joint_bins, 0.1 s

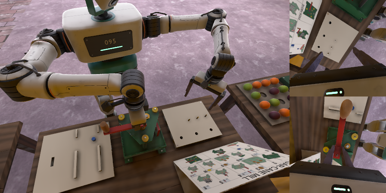R joints 102 9 -93 81 -78 91 -13, 465 7 244, 0 0 -100, -100 9 0, 27. L joints 112 70 -113 106 97 -86 -23, 426 371 189, 0 0 -100, -85 -53 0, 128. Torso joints 387. Base. Camera 688 -46 760, -54 22 -81, 35 94 2

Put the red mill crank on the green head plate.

128 128 128 128 128 128 128 0 128 128 128 128 128 128 128 255 128 128 128 128
